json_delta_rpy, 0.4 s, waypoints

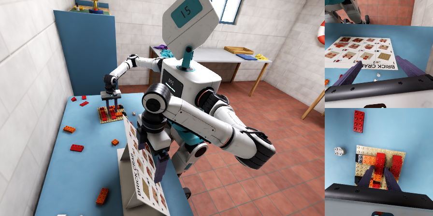R 400 -331 799, 0 0 -100, 100 -5 0, 42. L 420 339 1070, 0 0 -100, 0 100 0, 128. Base. Camera 583 623 1533, -44 -68 -58, -88 47 12

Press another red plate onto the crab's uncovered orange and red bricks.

{"right": {"position": {"x": 0.8, "y": -2.5, "z": 17.4}, "rotation": {"roll": 0.0, "pitch": 0.0, "yaw": -0.2}}, "left": {"position": {"x": 0.0, "y": 0.0, "z": 0.2}}}
